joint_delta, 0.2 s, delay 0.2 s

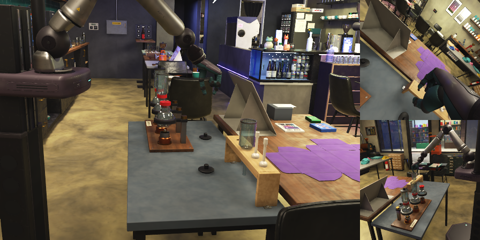R joints -7 40 9 95 -4 9 -4, 626 159 298, 0 0 -100, 94 33 0, 13, tips 15 27 125, 15 67 126, 6 43 74, -10 40 66, -21 39 59. Torso joints 824. Base. Camera 597 -1229 544, -6 96 -26, 100 7 3

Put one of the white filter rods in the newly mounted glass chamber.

R585576489386506538488501t500500500i500500500m500500500r500500500l500500500 B500500500
